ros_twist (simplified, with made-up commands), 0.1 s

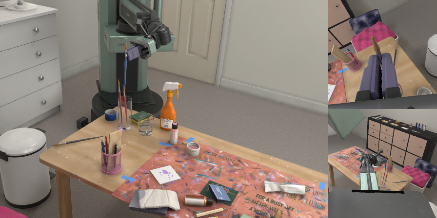R 598 -112 745, 44 -85 -28, -90 -43 -9, 5. Base. Camera 1941 -367 1225, -85 26 -46, 26 96 6

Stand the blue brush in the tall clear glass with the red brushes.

twist: {linear: {x: 0.000, y: -0.001, z: -0.113}, angular: {x: 0.06, y: 0.03, z: 0.00}}
gripper: {position: 0.000}
cmd_vel: {linear: {x: 0.000, y: 0.000}, angular: {z: 0.00}}
